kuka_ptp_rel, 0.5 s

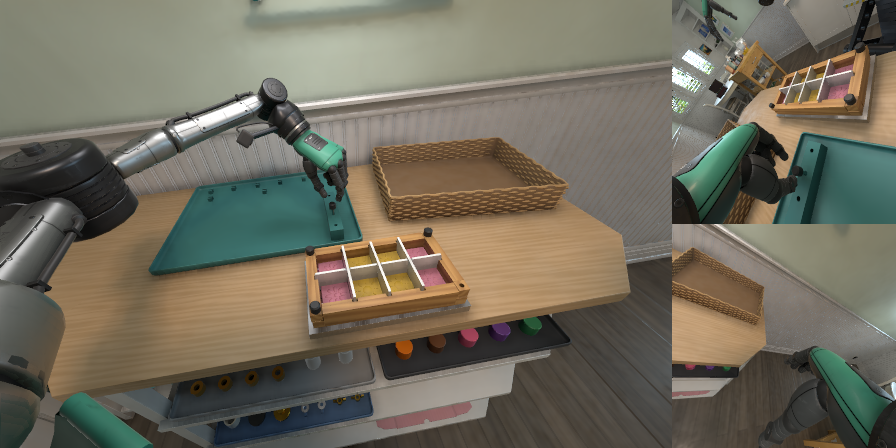R joints 93 78 -35 112 -94 102 -151, 444 -358 293, 0 0 -100, 100 0 0, 96, tips 15 -12 123, 21 106 124, 4 106 125, -13 107 122, -28 104 102. L joints 106 50 -91 66 131 -83 -88, 591 253 92, 13 -7 -99, 17 98 -5, 13, tips 15 -27 125, 15 -67 126, 7 -43 74, -10 -40 66, -22 -39 59. Torso joints 191. Base. Head 23 29. Camera 168 36 387, 70 35 -63, 39 -92 -8

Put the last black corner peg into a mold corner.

L: PTP_REL {A1 -0.99, A2 -0.28, A3 0.12, A4 -0.75, A5 -0.12, A6 0.43, A7 -0.74}
L: GRIP(12.2)
